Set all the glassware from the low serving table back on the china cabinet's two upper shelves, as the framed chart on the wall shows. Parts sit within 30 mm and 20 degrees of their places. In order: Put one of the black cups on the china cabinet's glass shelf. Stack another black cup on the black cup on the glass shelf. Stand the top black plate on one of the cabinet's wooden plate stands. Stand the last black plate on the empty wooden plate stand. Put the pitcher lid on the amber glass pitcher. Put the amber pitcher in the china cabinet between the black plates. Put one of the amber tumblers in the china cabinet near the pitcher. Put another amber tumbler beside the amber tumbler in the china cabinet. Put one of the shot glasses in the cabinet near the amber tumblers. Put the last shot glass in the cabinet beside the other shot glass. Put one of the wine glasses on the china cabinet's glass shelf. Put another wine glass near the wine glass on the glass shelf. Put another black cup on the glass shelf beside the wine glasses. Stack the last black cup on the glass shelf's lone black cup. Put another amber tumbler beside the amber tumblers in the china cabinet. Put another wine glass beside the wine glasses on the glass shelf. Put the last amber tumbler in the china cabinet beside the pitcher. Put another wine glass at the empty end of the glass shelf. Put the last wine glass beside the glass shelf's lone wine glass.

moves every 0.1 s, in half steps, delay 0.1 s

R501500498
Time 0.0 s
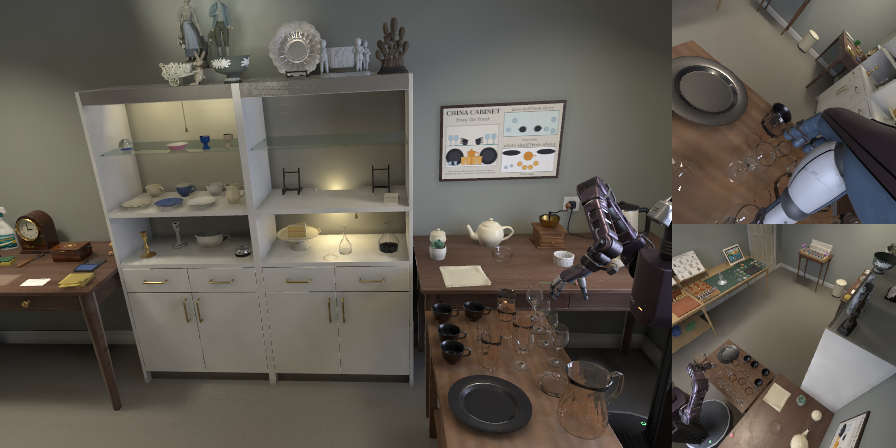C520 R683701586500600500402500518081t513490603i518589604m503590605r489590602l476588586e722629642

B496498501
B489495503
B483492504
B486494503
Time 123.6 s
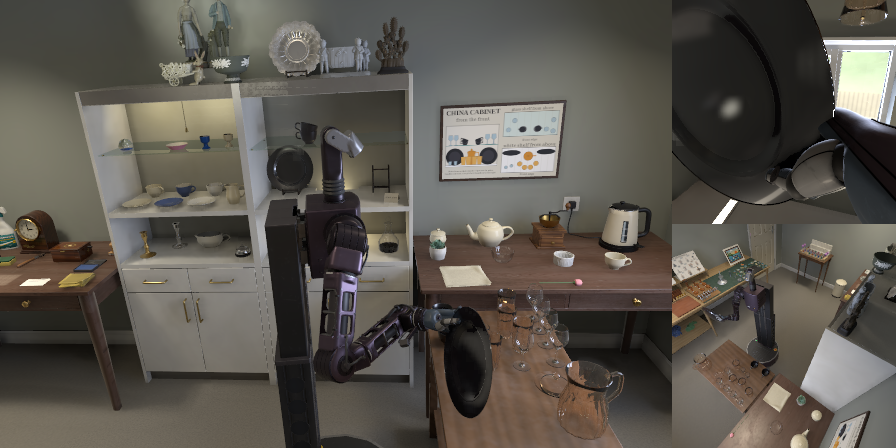C520 R569664506522433429593536496000t515535604i518548607m504543606r490539600l477540592e489685496

R468422476493530480500i497475486m500495497r500499500e484528563
R471428478494528483500e491524562
R478444482495522485500e497520552
R486464489494514490500e499512534
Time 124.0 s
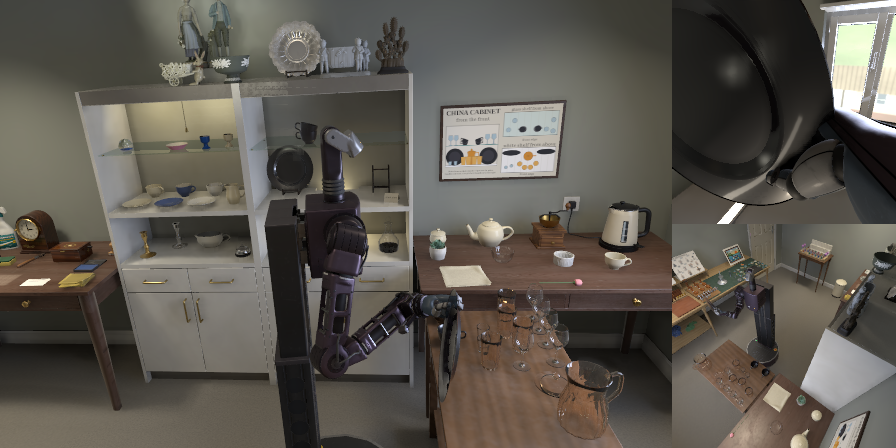C520 R562650500500431428594524476000t514534604i518546606m503543605r490539601l477540592e486691509

R493482496i497477488r501497499e498506515
Re497500501
hold
hold
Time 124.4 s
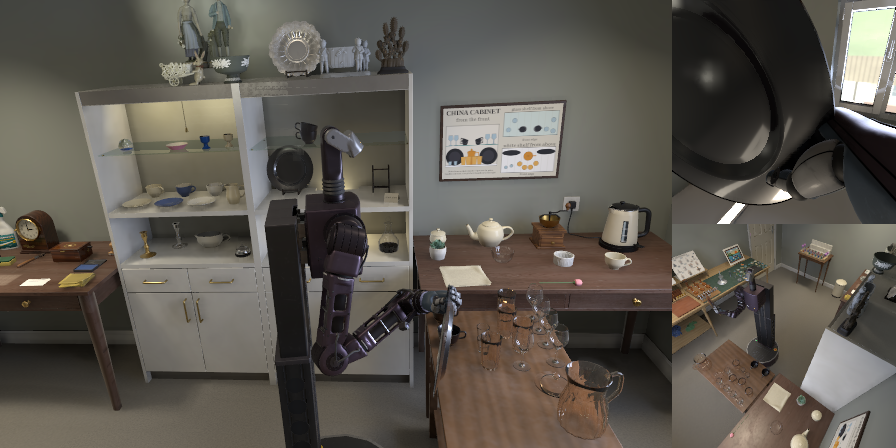C520 R561647499494430429594520472000t514534604i518546606m503543605r490539601l477540592e486693514

hold
hold
R500496504
hold
Rm500496498r501496498
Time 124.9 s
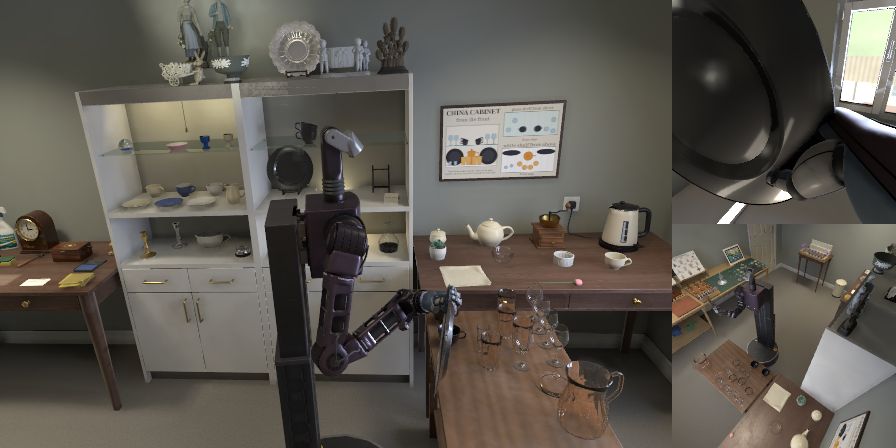C520 R561647499494430429594520472000t514534604i518546606m503543605r490539601l477540592e486693514

R501498503
hold
hold
R501492503
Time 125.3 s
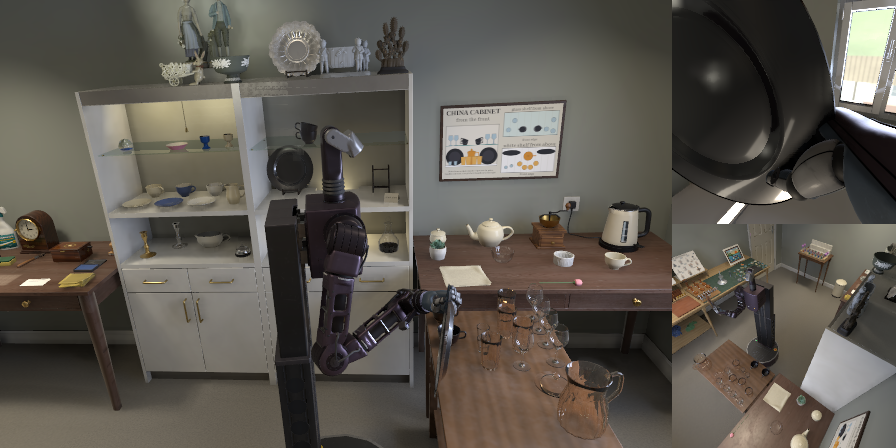C520 R561647500494430429594520472000t514534604i518546606m503543605r490539601l477540592e486693514

R501480503e500482496
R501462503e499464495
R499448502e499452495
R498442503495500501500e500452496
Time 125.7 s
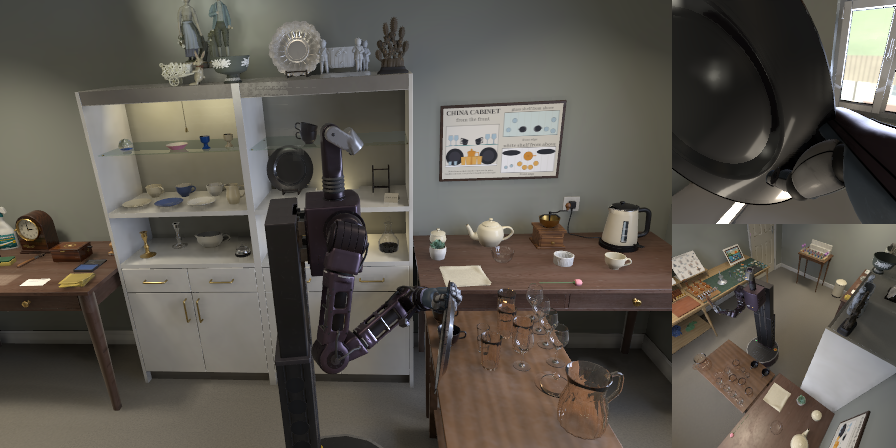C520 R561643500494430429594520472000t514534604i518546606m503543605r490539601l477540592e486690515

R499446502e502454497
R501450503e500454496
R501456503e500454496
R501466503e496454495
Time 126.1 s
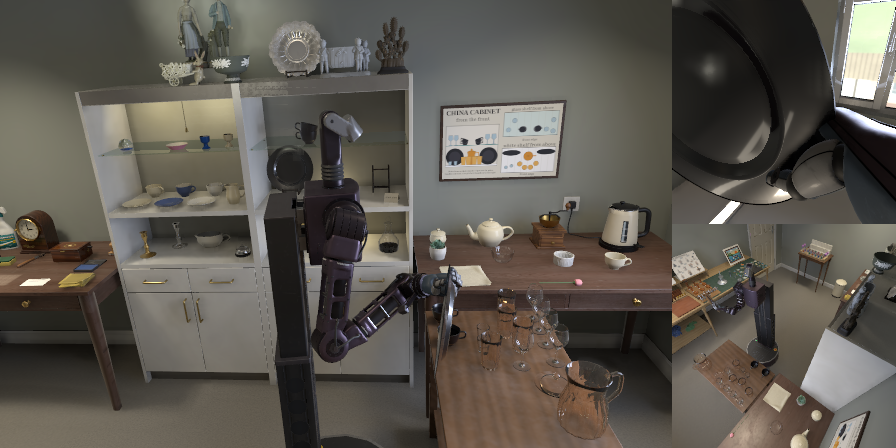C520 R561633500494429429594520472000t514534604i518546606m503543605r490539601l477540592e486681515

Re494468494
hold
hold
hold
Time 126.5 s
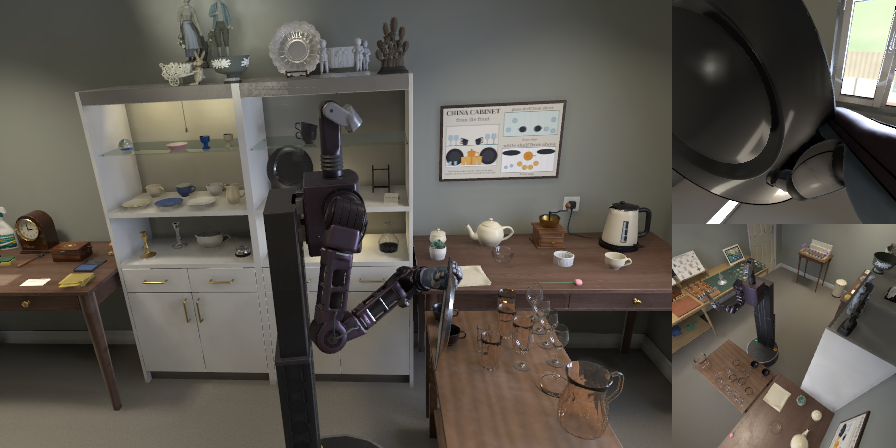C520 R561629500494429430594520472000t514534604i518546606m503543605r490539601l477540592e485675514

hold
hold
B500501501
B501506507
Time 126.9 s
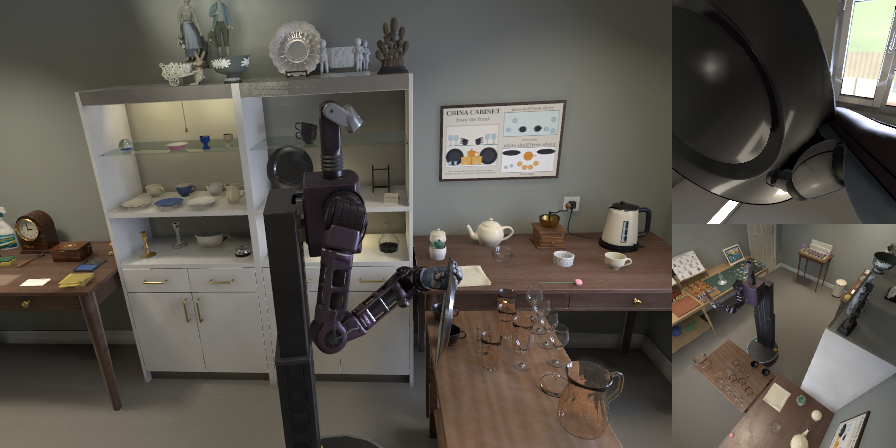C520 R561629500494429430594520472000t514534604i518546606m503543605r490539601l477540592e486675514

Rm501496498r501495497 B502513515
B503520523
B504526530
B505532537
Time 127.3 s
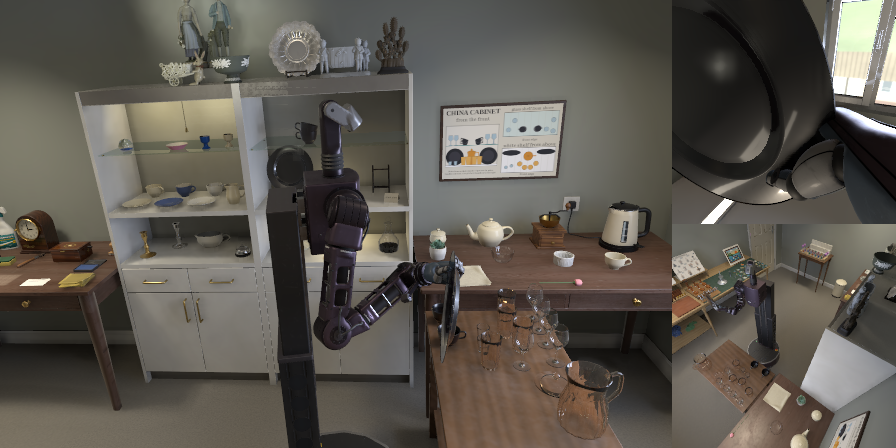C520 R565629510498429429595520477000t514534604i518546606m504543605r491539601l477540592e488675520

B505538544
B506543550
B506548556
B506554562
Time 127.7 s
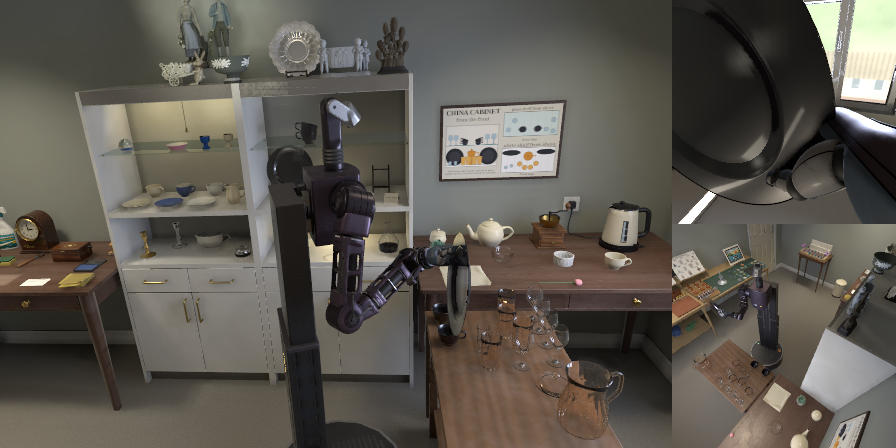C520 R575629539507429430597520490000t514534604i518546606m504543605r491539601l477540592e497675537

Rm500497499r500496497 B506559567
B507561571
R496496502 B507565576
B507568579
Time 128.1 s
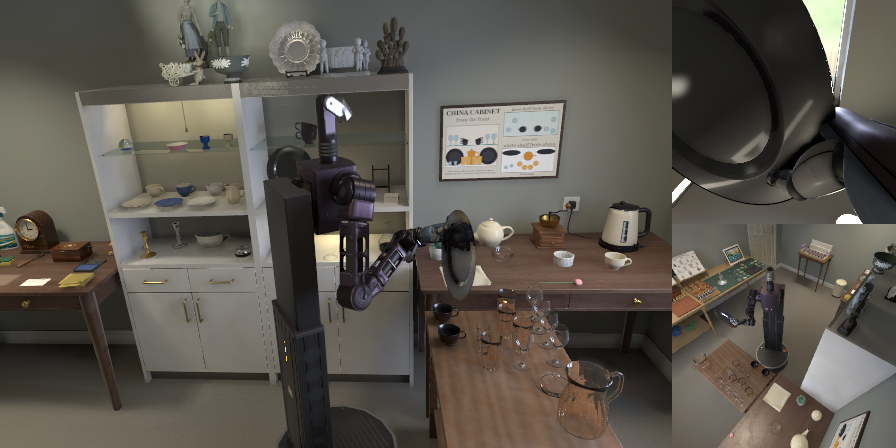C520 R581629584521429433597520510000t514534604i518546606m504543606r490539600l477540592e505675565

B507571581
B507572583
B507574585
B507575586
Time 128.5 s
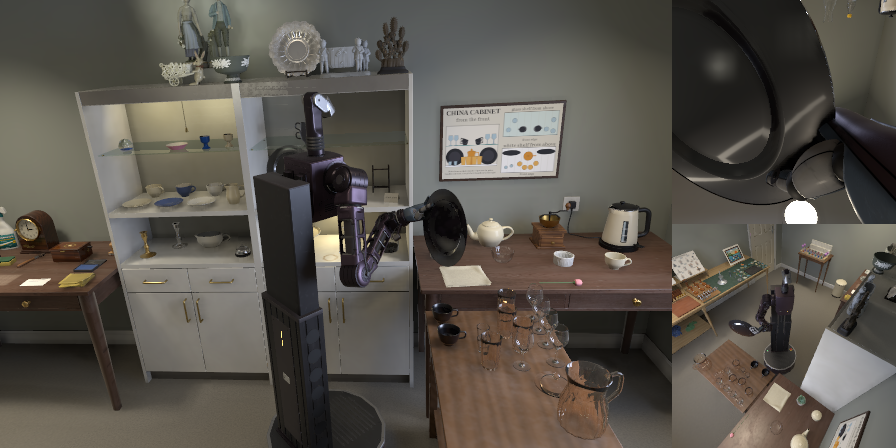C520 R576629638537429440592520533000t514534604i518546606m504543606r490539600l477540592e507675600

B508574585
B508574586
B507573584
B507571582
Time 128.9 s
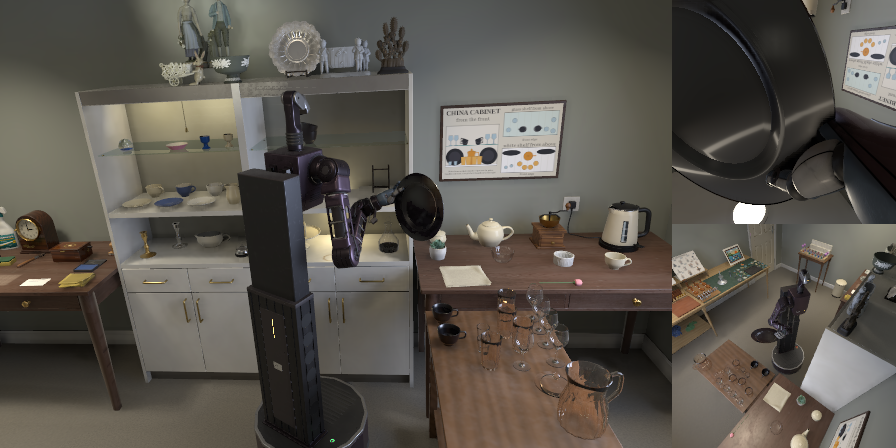C520 R558629692551429451581520555000t514534604i518546606m504543606r490539600l477540592e500675638

R495496497497500498500 B507568579
B507565576
B507563572
B506558566
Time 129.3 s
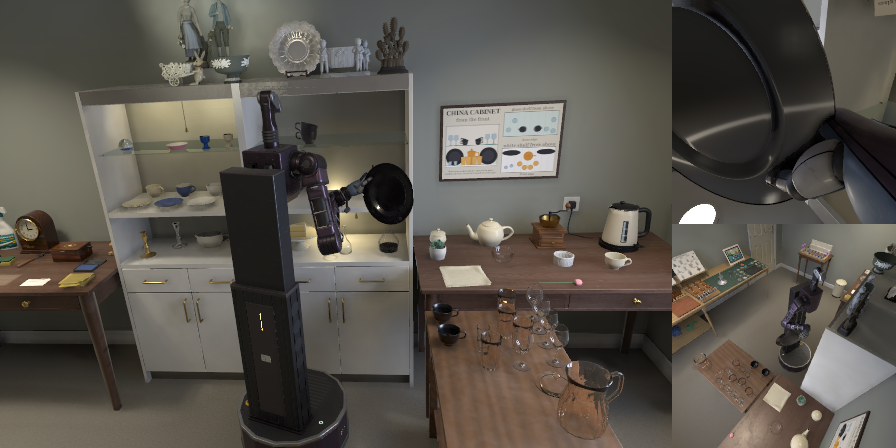C520 R529629735561429465566520572000t514534604i518546606m504543606r490539600l477540592e485675670

R497496498 B506553561
B506548556
B506543550
B505537543
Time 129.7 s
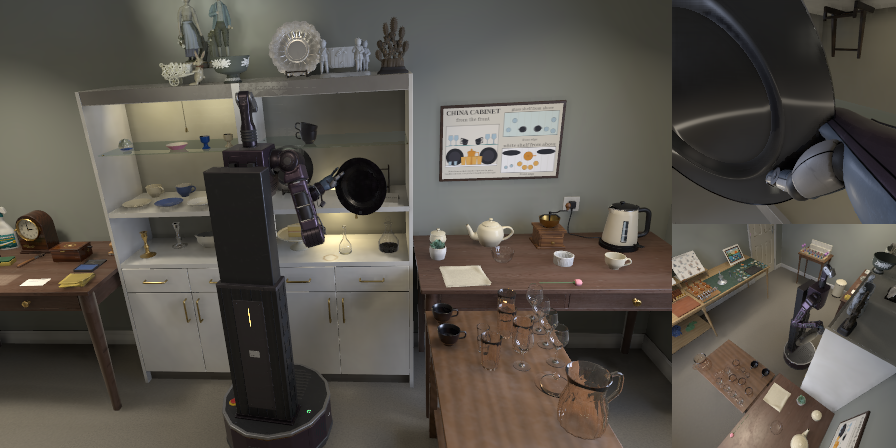C520 R501629763566429476552520583000t514534604i518546606m504543606r490539600l477540592e469675692

B504532537
B504525529
B503519522
B502513515
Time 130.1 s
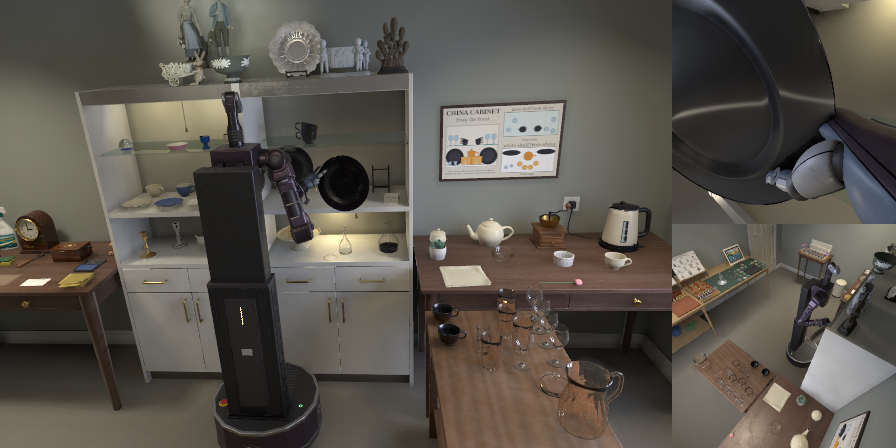C520 R482629777568429483543520588000t514534604i518546606m504543606r490539600l477540592e457675704

B501507508
hold
Rt493528484m500496498r501497498
hold
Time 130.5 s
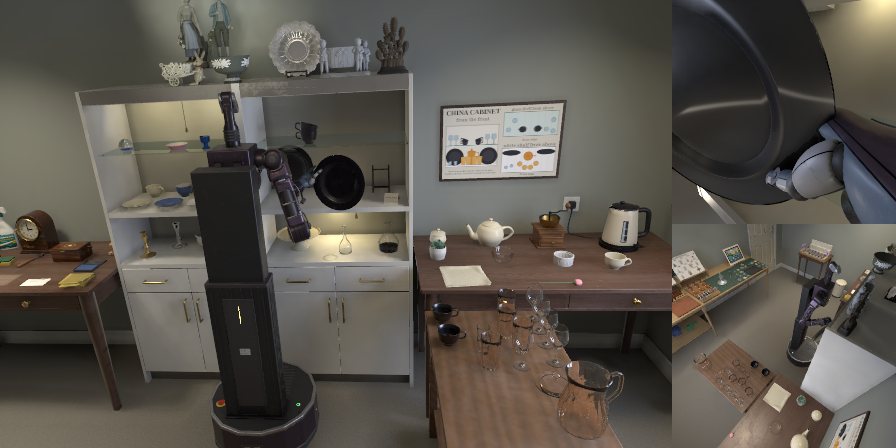C520 R479629779569429484541520589000t514534604i518546606m504543606r490539600l477540592e453675706

hold
hold
R509496505499492497500e503496488
R525496508499484497500e509490477
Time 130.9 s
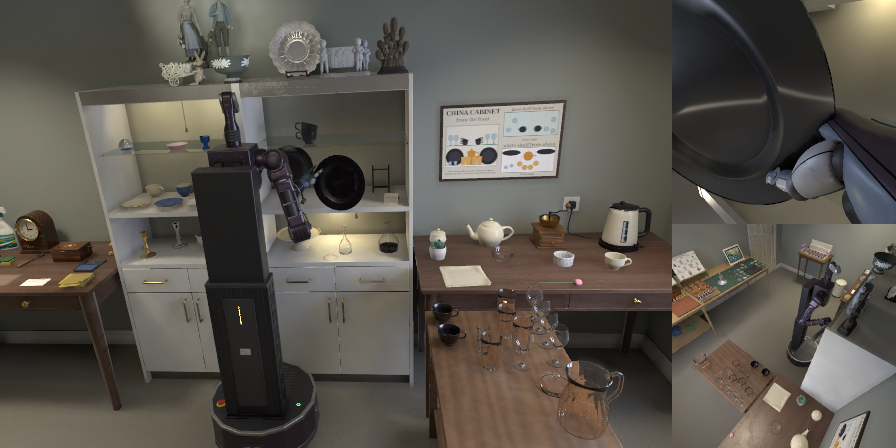C520 R479629779569429484541520589000t514534604i518546606m503543606r491540600l477540592e453675706

R538496511499478497500e532482470
R540494514498476496500e556472472
R542494523498474496500e568466480
R544494535498474499500e568466491
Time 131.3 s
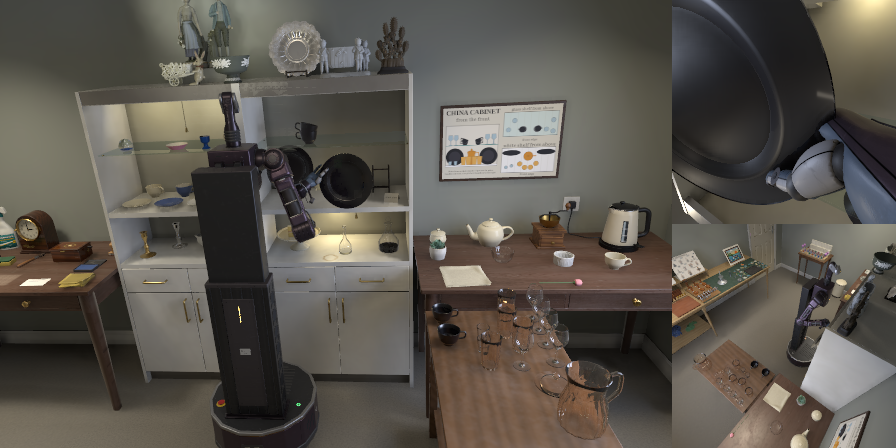C520 R487629782570429495528520594000t514534604i518546606m503543606r491540600l477540592e458672702

R538496557498478499500e560478521
R533496578499482497500e548490552
R522496592e529506577
R514496599e514512594
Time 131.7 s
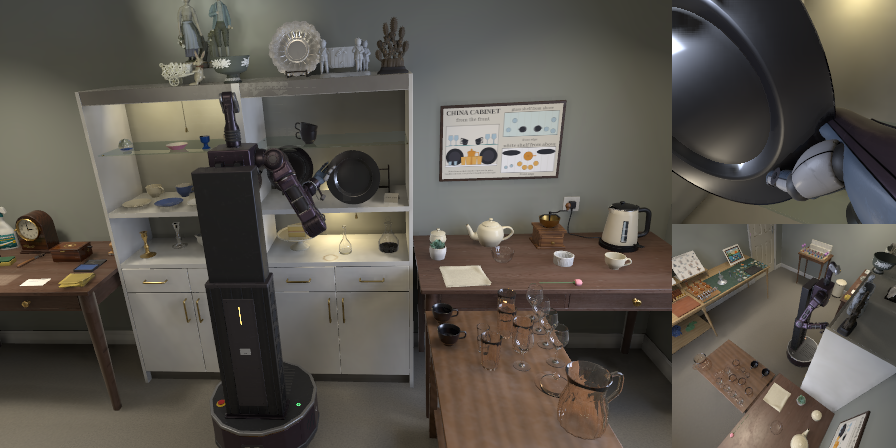C520 R495628794570429504514520597000t514534604i518546606m503543606r491540600l477540592e469668705

R507496602e506512601
R506496601e502506599
R507496599e500500595
R507496599m501495497r500497498e496494593
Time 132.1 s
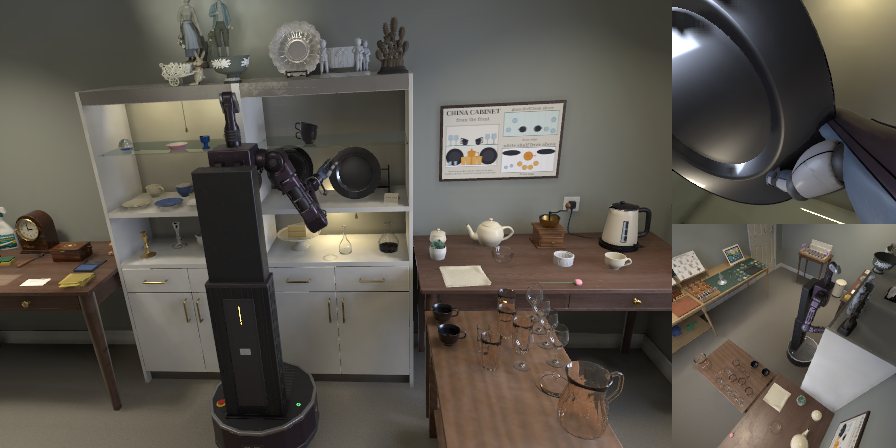C520 R497628814570429504514520597000t514534604i518546606m503543606r491540600l477540592e470671725

R507496599e494490594
R507496599e493484591
R508496597m500496498e492480588
R508496593e492474584
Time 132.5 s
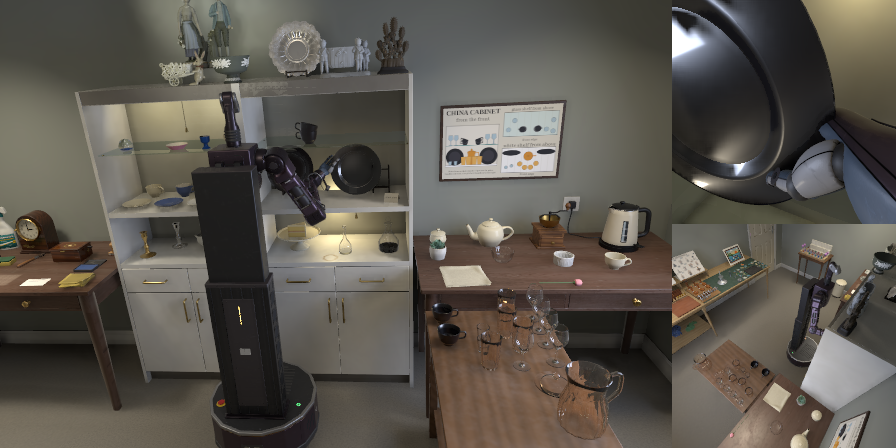C520 R499629834570429504514520597000t514534604i518546606m504543605r490540600l477540592e468669743

R510494585e494472578
R513494577e496468570
R512494570e497466563
R515494562e498464559
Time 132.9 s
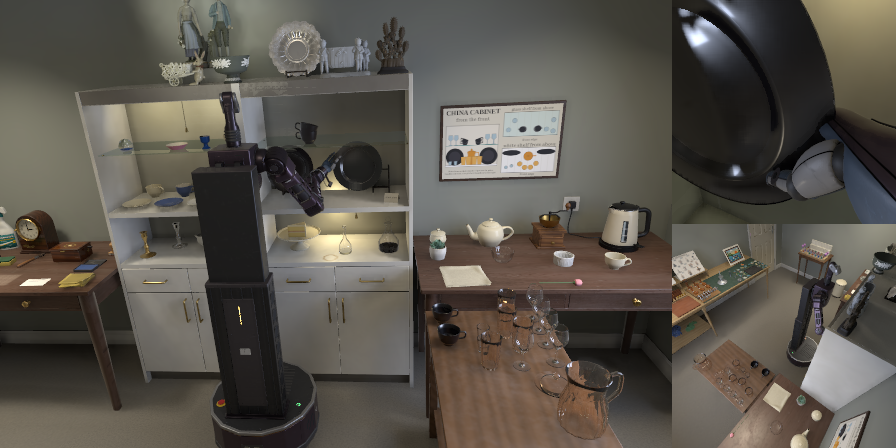C520 R503629851570429504514520597000t514534604i518546606m503543606r490540600l477540592e466664759

R520494553e503464550
R527494544e507462544
R536494526e517468526
R543492507
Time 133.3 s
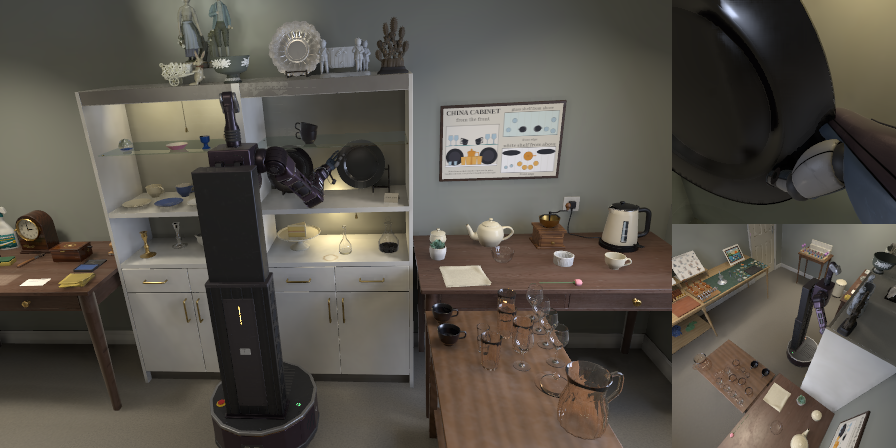C520 R508629861570429505514520597000t514534604i518546606m503543606r490540600l477540592e466657770

R545494494
R547492491
R546494490
R546494490
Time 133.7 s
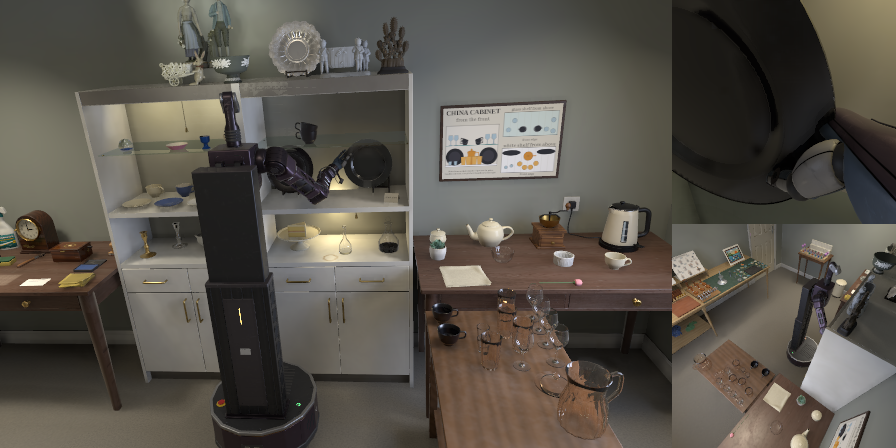C520 R518629861570429505514520597000t514534604i518546606m503543606r490540600l477540592e471653771

R545496491
R545496491
R543498490
R537504489
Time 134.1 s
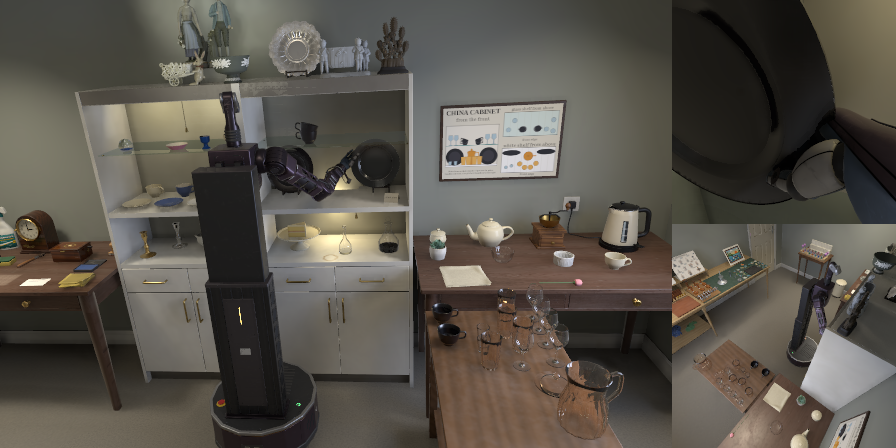C520 R528629860570429505514520597000t514534604i518546606m503543606r490540600l477540592e475650771

R522512490497500498500
R507516492
R497514501494498499500
R496506507492500498500
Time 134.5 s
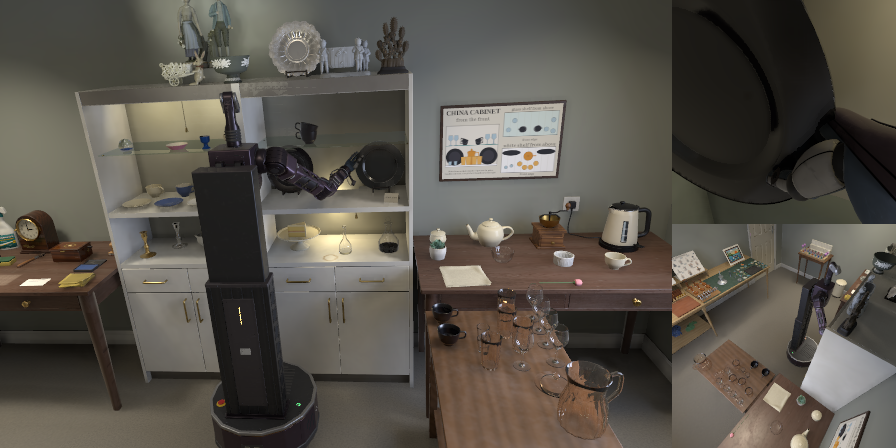C520 R532632859570429506514522597000t514534604i518546606m503543606r490540600l477540592e477648770

R498500511489500498500
R497500512488500500500
R498500511488500500500
R498500511489500498500
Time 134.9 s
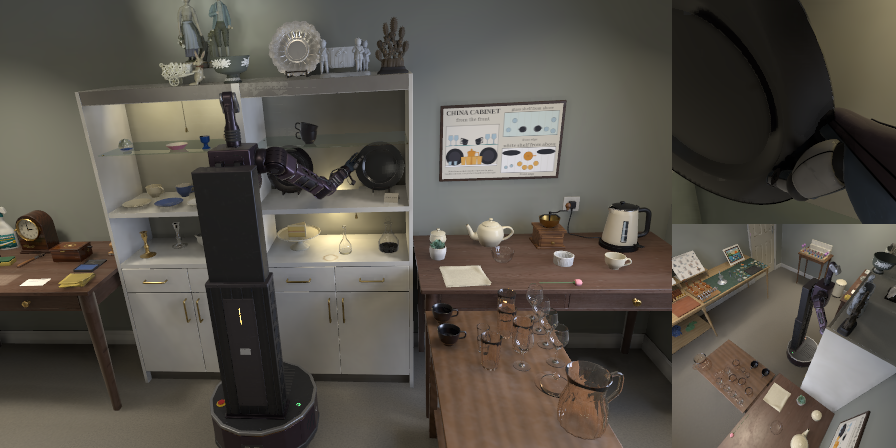C520 R532634862571430511513529595000t513534604i518546606m503543606r490540600l477540592e477648772

R498500511489500498500
R498500511489500498500
R497498505
hold
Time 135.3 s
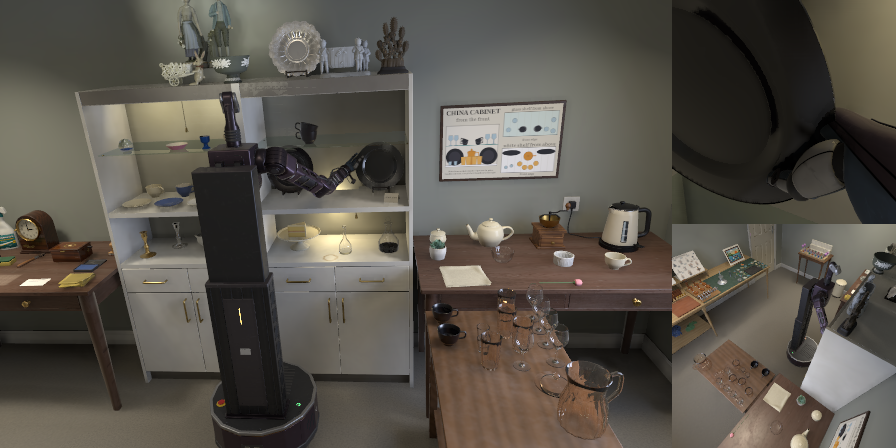C520 R533635865571431516513536592000t513534604i518546606m503543606r490540600l477540592e476646773

hold
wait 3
R496492495
hold
hold
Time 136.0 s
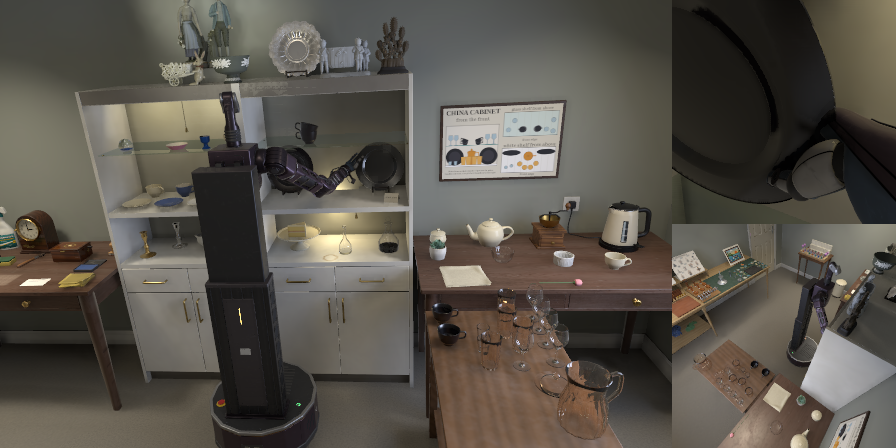C520 R533635865571432516513536592000t513534604i518546606m503544606r490540600l477540592e476646774

R496494495
hold
R496494495500500500500t494524487i498480490r500498499
Rt497510496i499491497m500498499r500499500
R495494497t500499500i500501500m500501500r500501500l500501500
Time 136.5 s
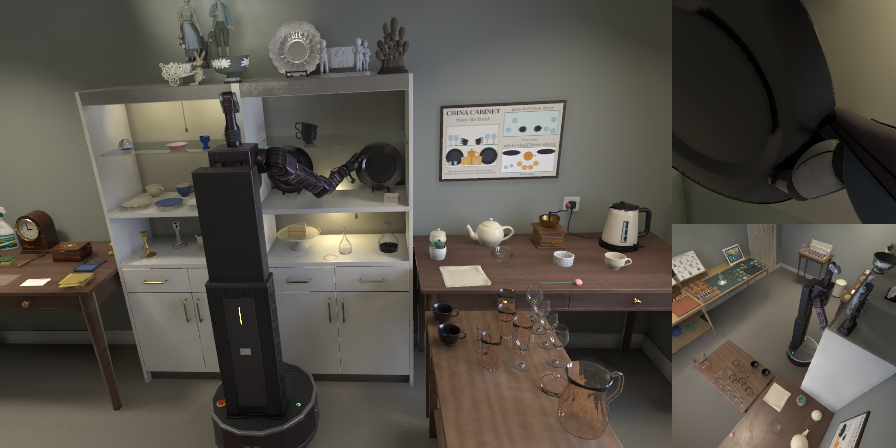C520 R533634864572432516513536592000t513534604i518546606m503543606r490540600l477540592e476647773

R495494497t500497500i501503500m500503500r500503500l500503500
Rt499496500i500505500m500505500r500505500l501504500
Rt498486499i500512499m500511499r500515501l499519501
R497498498t499488500i499512499m500511500l499517500
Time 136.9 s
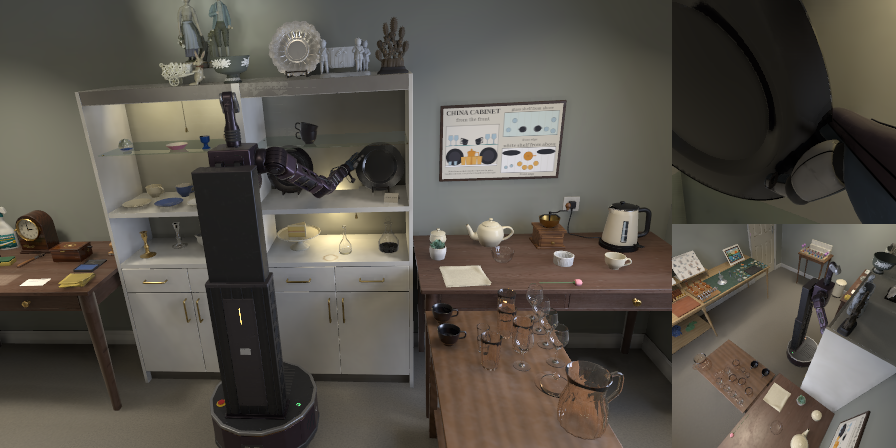C520 R532634864571432516513536592006t514530604i518551606m503547606r490544600l477543592e476647773

R482498499i500507499m500510500r500511501l500512500
R461496503t500497500r500506501l501505499
R441494505i500499500l501503500
R436492502500500500500
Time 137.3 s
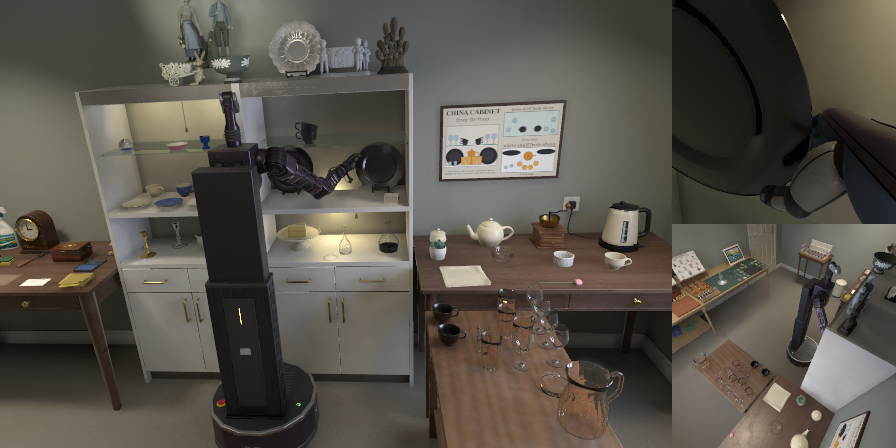C520 R528633865571432516513536592027t513520604i518559605m503558605r490558602l477559592e475648773

R446496470l500502500
R465498429
R488500386500500500500
R507500362
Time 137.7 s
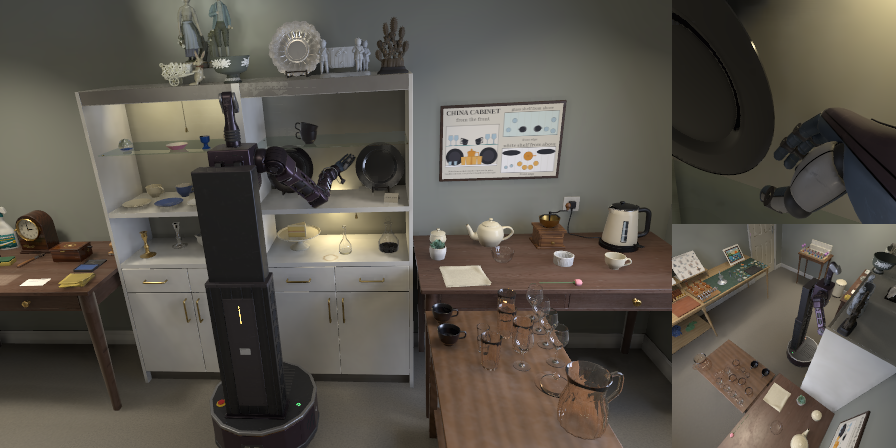C520 R519633857572433517512537592027t513520604i518559605m503559605r490558602l477561592e472656766

R515500353
R516500351
R515500353
R516500354
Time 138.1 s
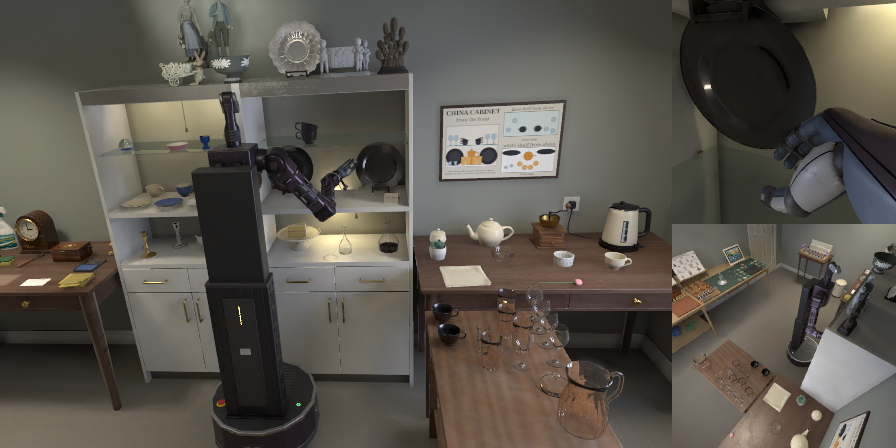C520 R522634829572433518512537592027t513520604i518559605m503559605r490558602l477561592e479664739

R516500354
R516502354
R515502360
R513502371
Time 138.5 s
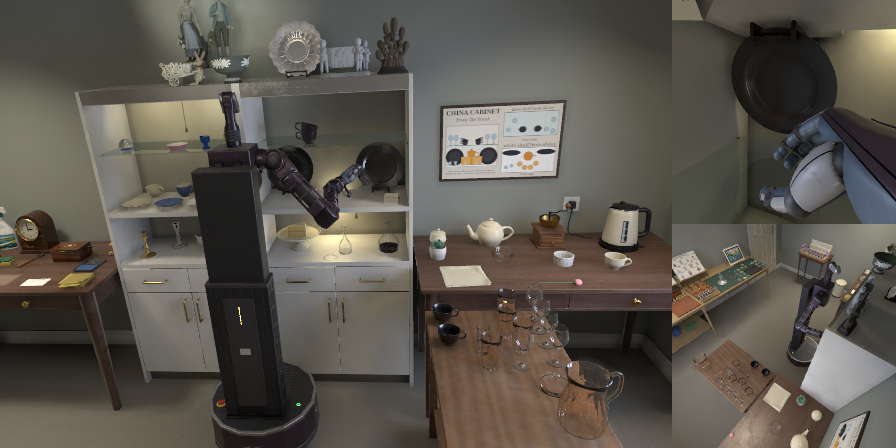C520 R525634800572433518512537592027t513520604i518559605m503559605r490558602l477561592e482661710

R511500395
R509500426
R504502461
R501502487
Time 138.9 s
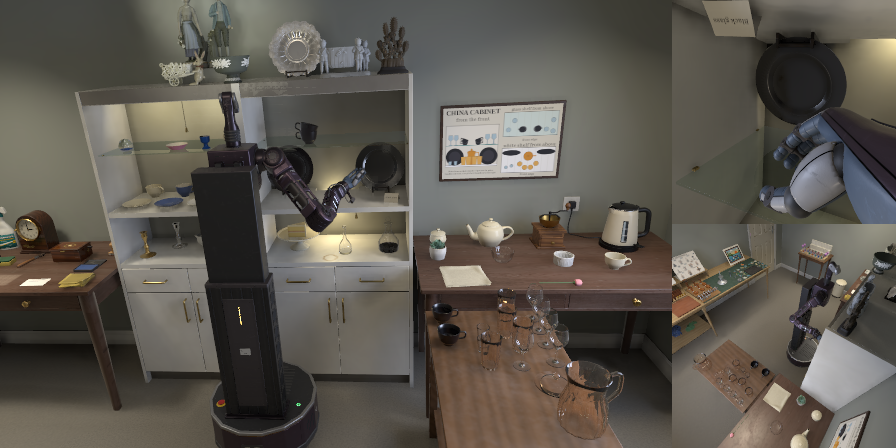C520 R528634781572433517512537592027t513520604i518559605m503559605r490558602l477561592e476656690

hold
R499500502
hold
B500499499
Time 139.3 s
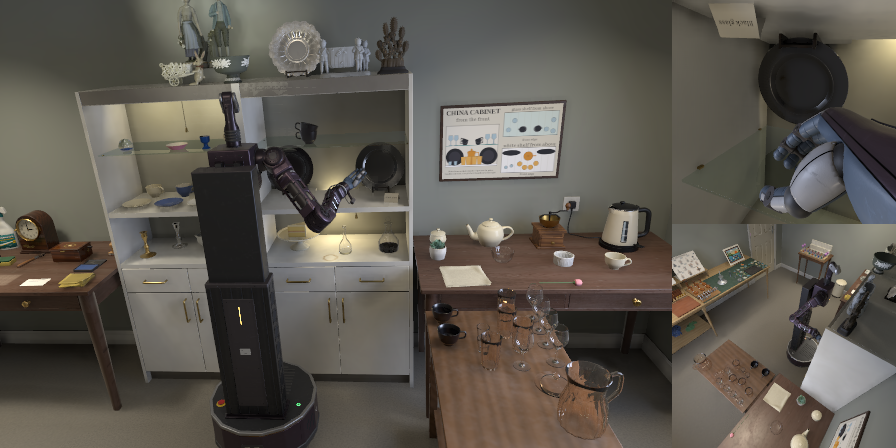C520 R528635780572432517513536592027t513520604i518559605m503559605r490558602l477561592e475656688

B499496497
B496491493
B494485488
B492478483
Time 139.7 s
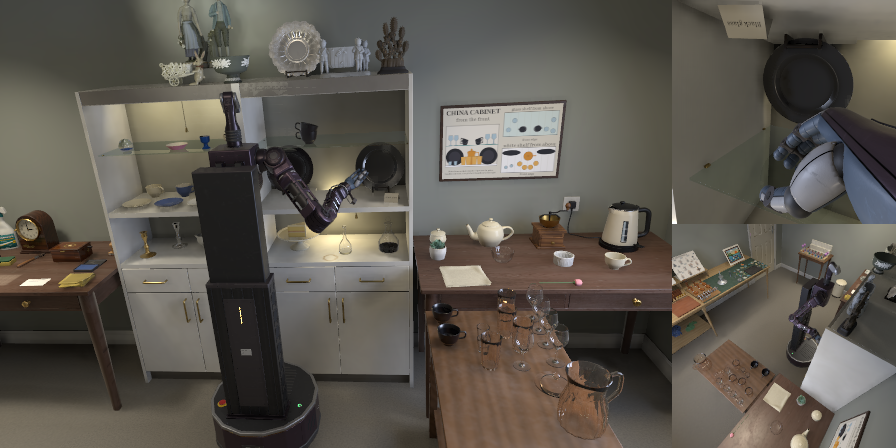C520 R531635777572432516514536592027t513520604i518559605m503559605r490558602l477561592e476656686

B490473479
B488468475
B486464471
B484459468
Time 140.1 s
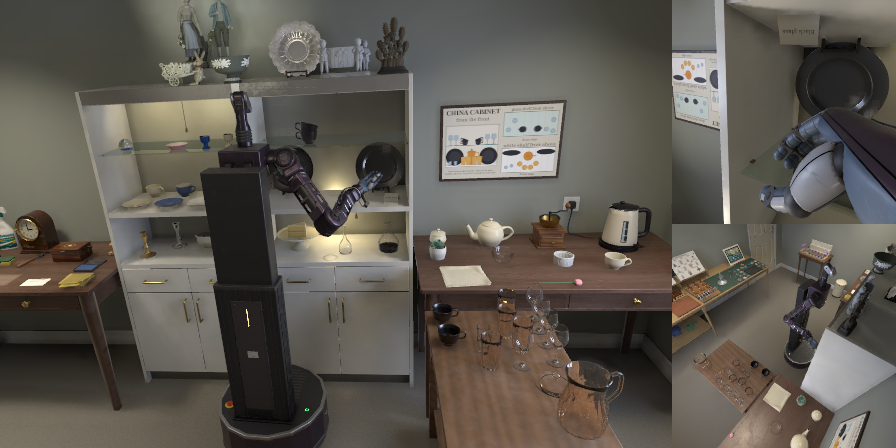C520 R547635762573432511520536591027t513520604i518559605m503559605r490558602l477561592e485656676

B483455464
B481452461
B479448458
B478445456
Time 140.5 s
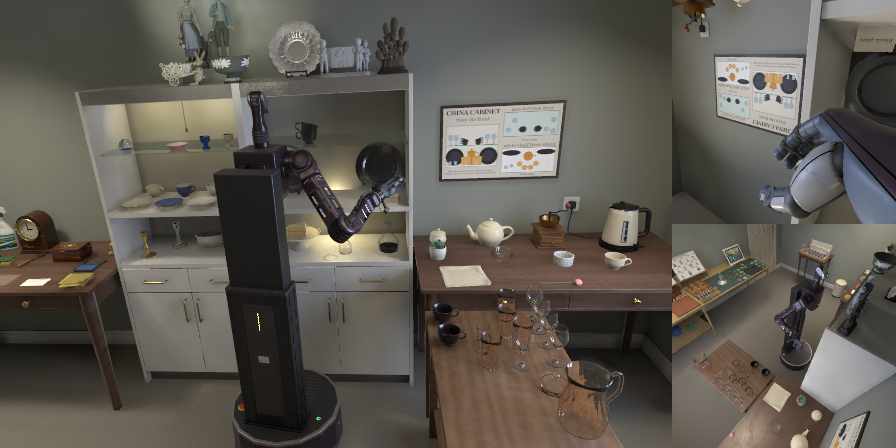C520 R570635735574432503530536588027t513520604i518559605m503559605r490558602l477561592e498656657

B477443454
B476441453
B476440452
B476438451
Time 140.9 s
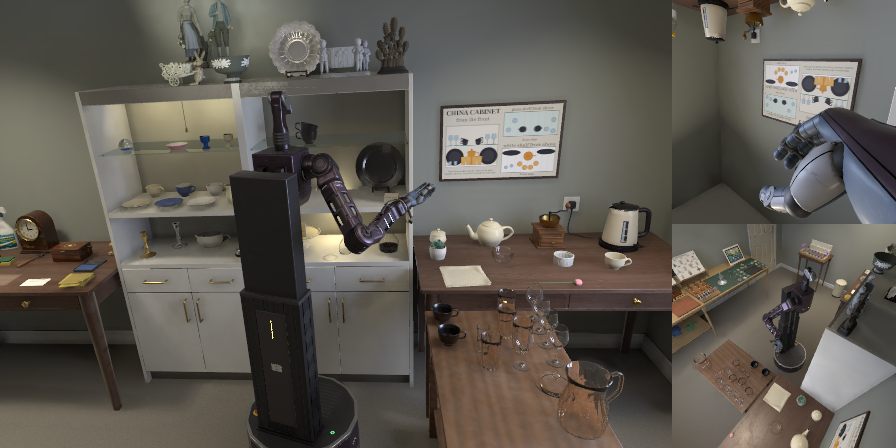C520 R594635697573432493542536583027t513520604i518559605m503559605r490558602l477561592e513656630

B475438450
B475438451
B476439451
B476441452
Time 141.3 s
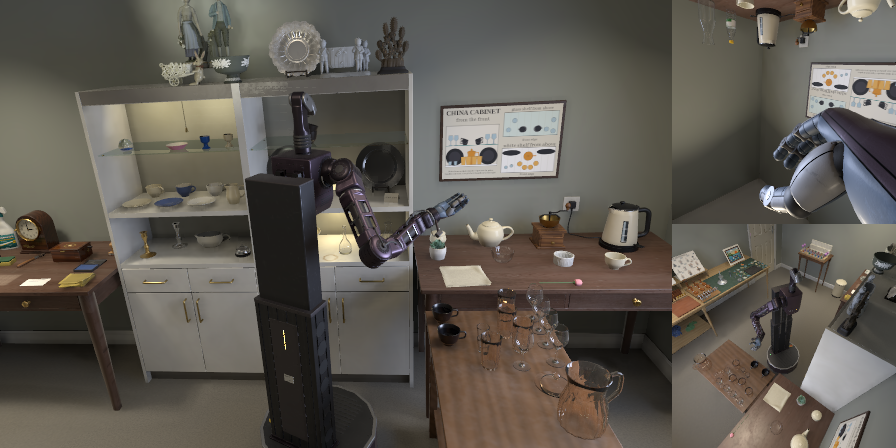C520 R615635654572432482553536576027t513520604i518559605m503559605r490558602l477561592e524656600

B477443454
B478445456
B479448459
B481452461
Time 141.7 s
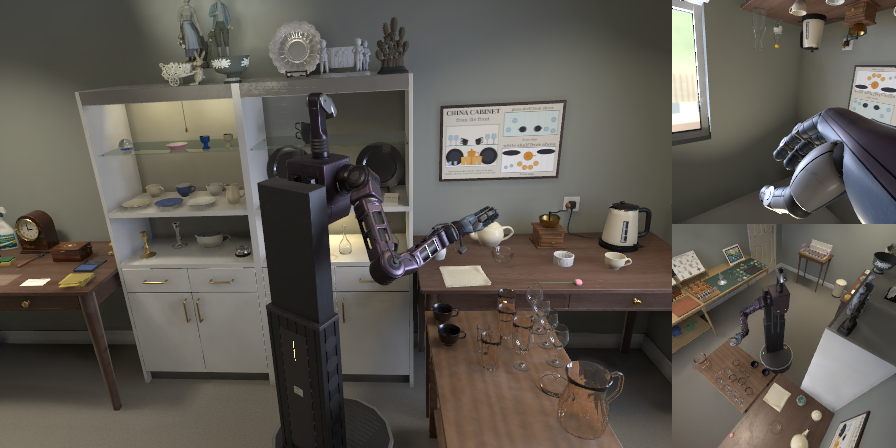C520 R628635611568432473563536569027t513520604i518559605m503559605r490558602l477561592e531656570

B483455464
B484459468
B486464472
B488469475
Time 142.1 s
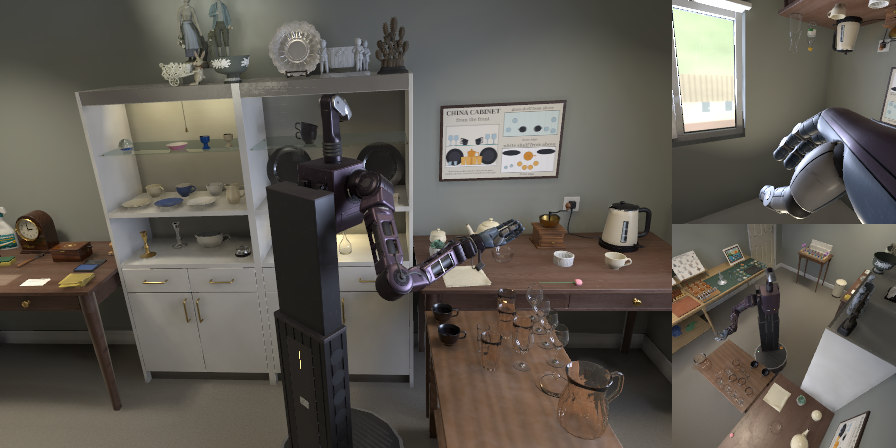C520 R634635578565432466570536562027t513520604i518559605m503559605r490558602l477561592e533656546

B490474478
B492479483
B495484488
B497490493
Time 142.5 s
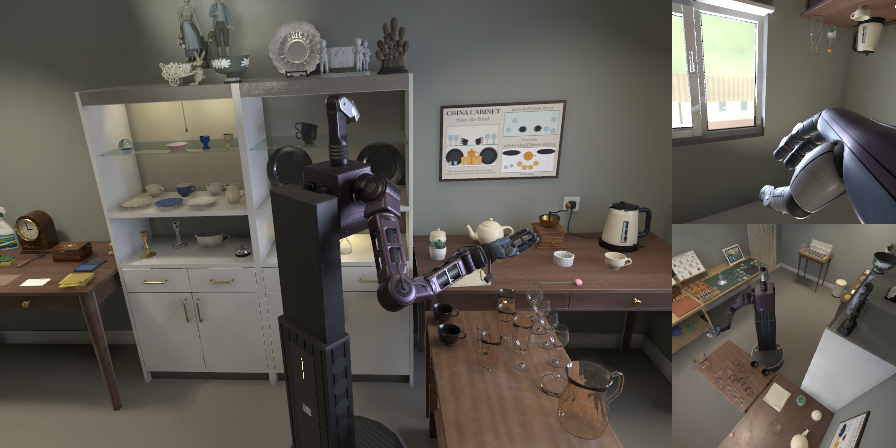C520 R635635559563432462573536557027t513520604i518559605m503559605r490558602l477561592e533656531

hold
hold
hold
R501502503
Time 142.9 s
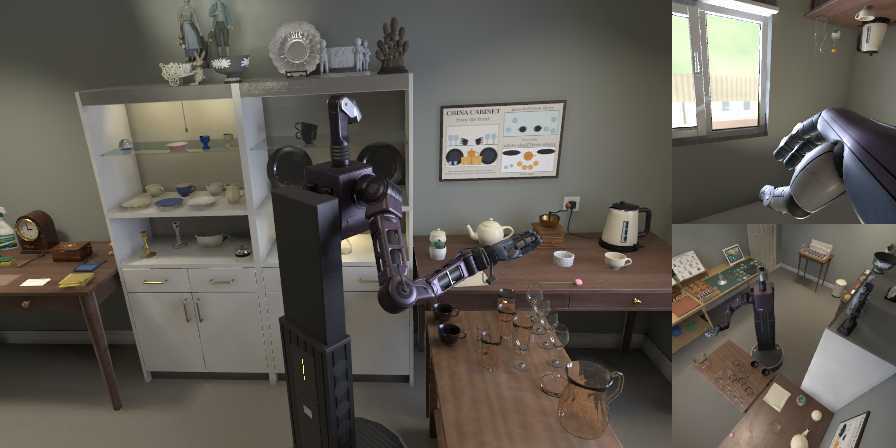C520 R635635557563432462574536557027t513520604i518559605m503559605r490558602l477561592e533656528

R503510499e500510500
R502522501e501522498
R499532502e501534498
R498542503e500542500
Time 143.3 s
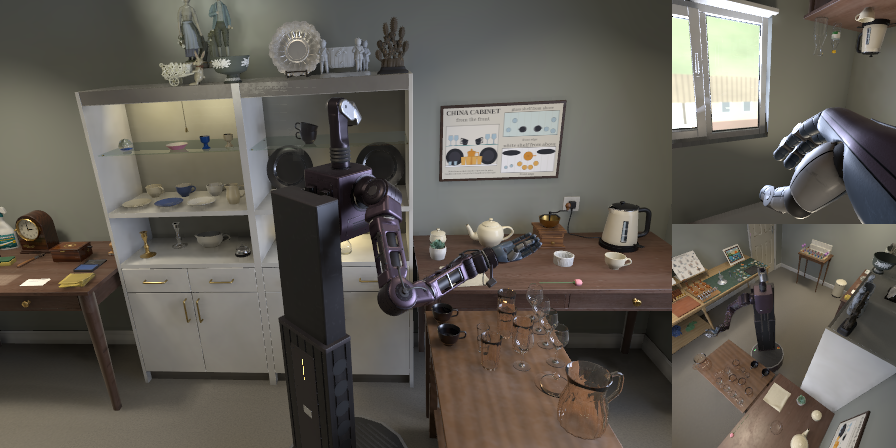C520 R636638556563432461574536557027t513520604i518559605m503559605r490558602l477561592e533658529

R498550503e498548503
R500558504e496552507
R501552503e497550505
R501546503e499546502
